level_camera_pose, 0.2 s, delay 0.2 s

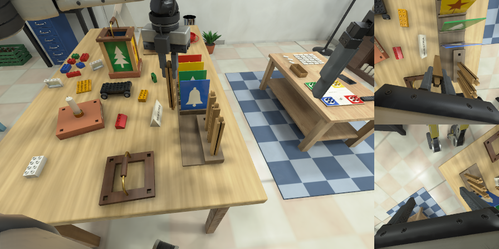R 254 147 187, 0 100 0, -96 0 28, 110. L -50 262 438, 1 100 0, 97 -1 -22, 20. Base. Head 16 48. Camera 1258, 0 74 67, 100 0 0
R563537297500600500404500528110 L487565359501600500597499478020 B500500500 E500500

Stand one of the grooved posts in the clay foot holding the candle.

L462562363500600500588500452010
